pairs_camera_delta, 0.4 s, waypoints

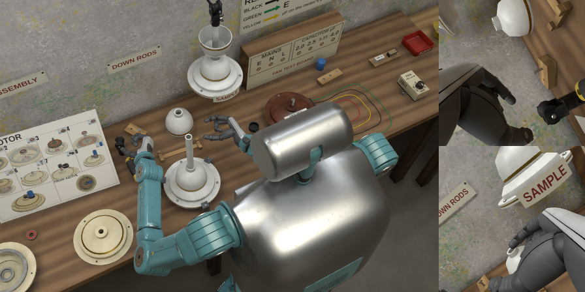R -41 -61 1743, -99 5 15, 3 -84 53, 33, tips 15 13 125, 15 80 125, 6 43 74. L -315 -9 1748, -79 -16 59, -50 72 -47, 27, tips 15 -18 125, 15 -76 125, 7 -43 74. Base. Camera 2452, 1 -53 -84

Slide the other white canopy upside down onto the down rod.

R: position x=-2 y=+32 z=+57 rotation rx=+0.4 ry=-0.2 rz=+0.6 grip=+1 thumb thumb_x=+0 thumb_y=+0 thumb_z=+0 index index_x=+0 index_y=+0 index_z=+0 middle middle_x=+0 middle_y=+0 middle_z=+0 | L: position x=-1 y=+33 z=+55 rotation rx=+0.1 ry=+0.0 rz=+0.0 thumb thumb_x=+1 thumb_y=+0 thumb_z=+0 index index_x=+0 index_y=+1 index_z=+0 middle middle_x=+0 middle_y=+0 middle_z=+0 | base forward=+0 left=+0 turn_left=+0.0
